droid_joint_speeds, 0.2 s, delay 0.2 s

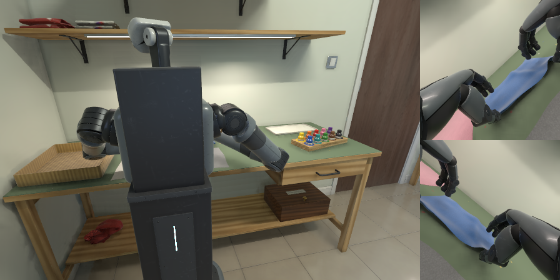R joints 2 49 -22 127 7 -56 47, 565 -236 38, 37 3 -93, 93 6 37, 45, tips 17 16 124, 26 79 125, 6 76 125, -15 75 121. L joints 47 34 -69 111 -2 -68 76, 575 -61 43, 37 -11 -92, -88 26 -39, 45, tips 17 -16 124, 26 -77 125, 6 -78 125, -15 -76 121. Torso joints 531. Base. Camera -621 -20 489, 92 -17 -36, -19 -98 -2

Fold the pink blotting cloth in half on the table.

[0.00, 0.00, -0.01, -0.01, -0.01, 0.01, 0.01, 0.50, 0.000, 0.000, 0.000, 0.000, 0.000, 0.000, 0.000, 0.000, 0.000, 0.000, 0.000, 0.000, 0.00, 0.00, -0.01, -0.01, -0.01, 0.01, 0.01, 0.49, 0.000, 0.000, 0.000, 0.000, 0.000, 0.000, 0.000, 0.000, 0.000, 0.000, 0.000, 0.000, 0.014, 0.000, 0.000, 0.00]
